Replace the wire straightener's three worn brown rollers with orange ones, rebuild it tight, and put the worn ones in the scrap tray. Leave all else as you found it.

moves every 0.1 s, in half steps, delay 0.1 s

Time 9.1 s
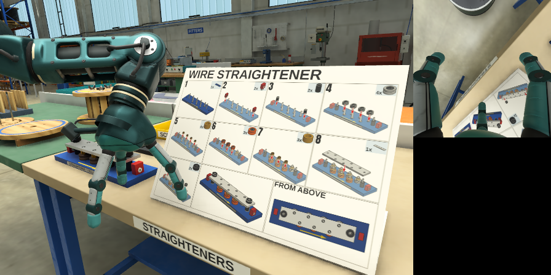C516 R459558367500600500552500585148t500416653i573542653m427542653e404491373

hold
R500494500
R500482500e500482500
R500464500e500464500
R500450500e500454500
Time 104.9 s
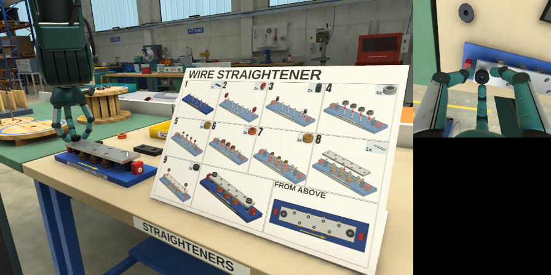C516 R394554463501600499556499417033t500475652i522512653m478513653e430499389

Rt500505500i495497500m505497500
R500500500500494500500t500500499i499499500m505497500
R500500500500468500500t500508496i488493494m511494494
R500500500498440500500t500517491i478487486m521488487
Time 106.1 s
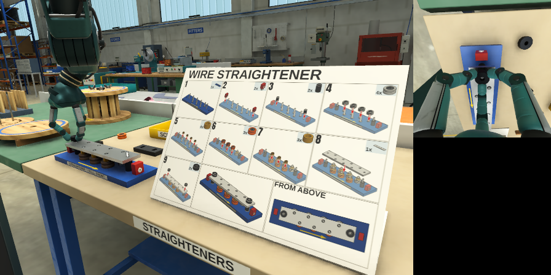C516 R394555463501600501590498543022t500480652i517510652m484510652e429490407

R500498500500382500500
R500498500500382500500
R500498500500382498500
R498498500500380498500
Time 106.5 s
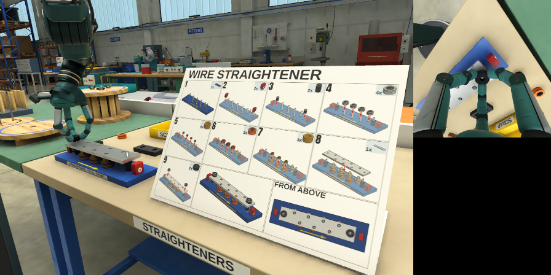C516 R394554463500600501529499596022t500480652i517510652m483510652e421478420

R498498500500380498500
R498498500500380500500
R498498500500380500500
R498498500502380498500
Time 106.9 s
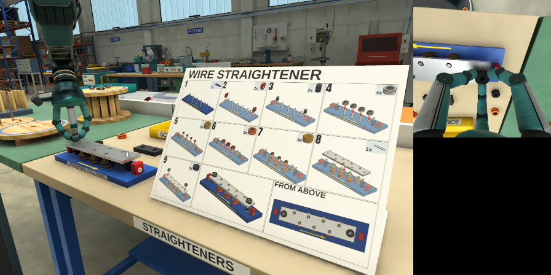C516 R394554463499600500448499586022t500481652i517510652m483510652e412469424

R498498500502378498500
R498498498502380500500
R498498498502380500500
R498498498504380500500
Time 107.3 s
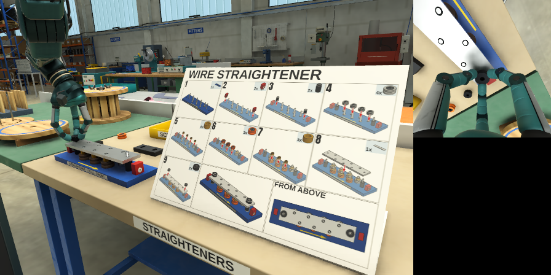C516 R394554463499600499402499519022t500481652i517510652m483510652e411480413

R498498498504378500500
R500498498504378500500
R500498498502378500500
R500498498502380502500
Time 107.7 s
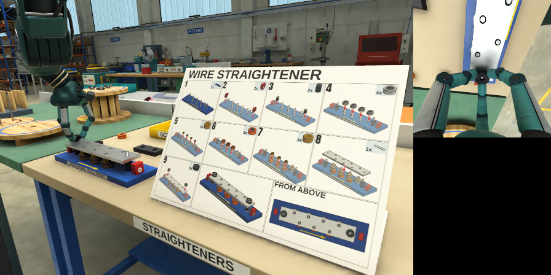C516 R394554463499600498420498440022t500481652i517510652m483510652e417492399

R500500498502380502500
R500498498504382502500
R500498498504398502500
R500498498504418502500
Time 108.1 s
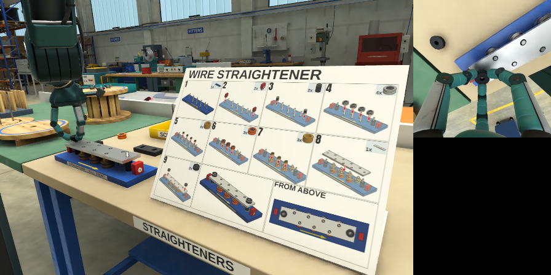C516 R394554463501600498492498400022t500481652i517510652m483510652e426498390

R500498498502452502500
hold
hold
R500498500502500502500
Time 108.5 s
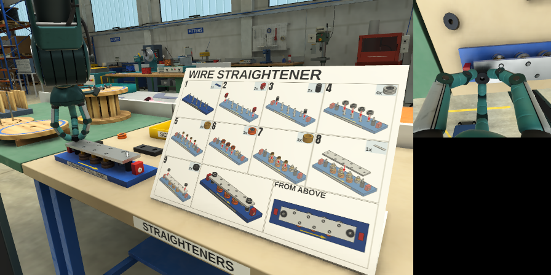C516 R394554463501600499530498404022t500481652i517510652m483510652e429499389

hold
hold
hold
hold
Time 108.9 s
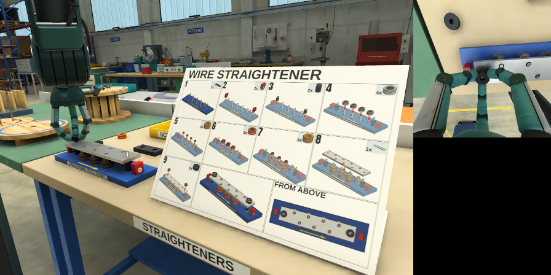C516 R394554463500600499529499404022t500481652i517510652m483510652e429499388

Rt500521489i472482480
Ri472482480
Ri472482480
Ri472482480
Ri472482480
Ri472482480m528485481
Rt500511495i485490492m515492492
Rt500499500i499500500m501500500
R500498498502518500500i501500500m499500500
R500498498502548500500t500499500i501501500m499500500
R500500498500580500500t500499499i501501499m499501499
R500500500498606500500t500498499i502501499m498501499
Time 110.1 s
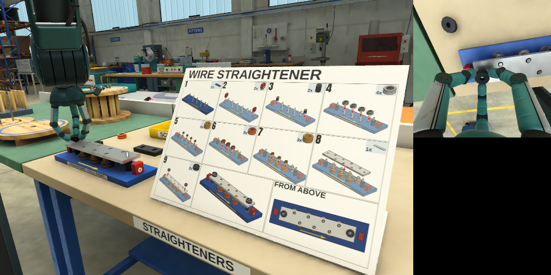C516 R394554463500600500515500401027t500478652i519511653m481511653e428499388

R500500500500620500500t500495500i504503500m495503500
R498500502500626500500t500494500
R498500502500626498500t500497500
R498498502500626498500t500500501
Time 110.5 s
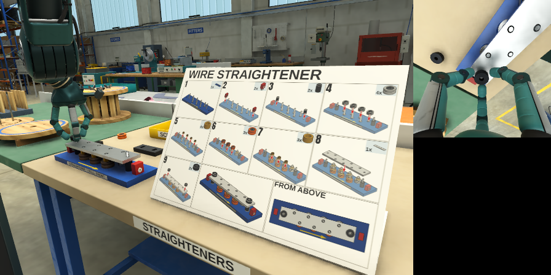C516 R394554463499600500440499420036t500473652i523513652m477513652e421495394

R500498500500626498500
R500498500498626500500
R500498500498624500500
R502498500498626500500
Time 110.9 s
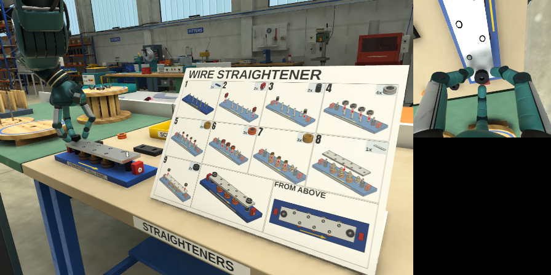C516 R394554463500600501400500495038t500473653i524514653m476514653e412484408

R502500500498626500500
R502498500500626502500
R500498500500624502500
R502500500500626502500
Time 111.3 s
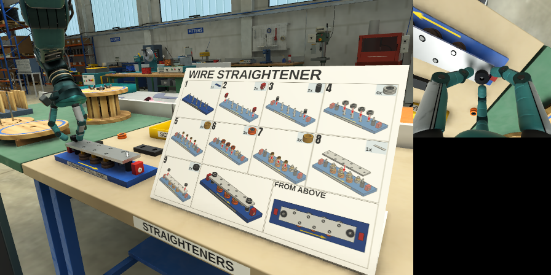C516 R394554463500600501433500574038t500473653i524514653m476514653e410470422

R500498502500626502500
R500500500500626502500
R500500500500626504500
R500502498502626504500
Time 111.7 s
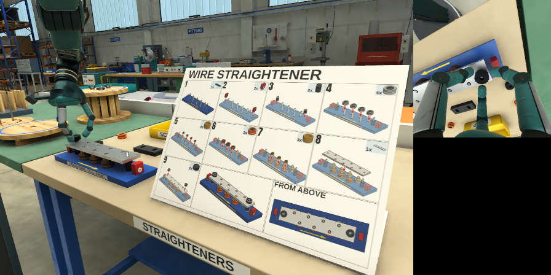C516 R394554464502600500514499599038t500473653i524514653m476514653e418474423

R500502498502626502500
R500500500502626502500
R500500500502626502500
R500500498502626502500
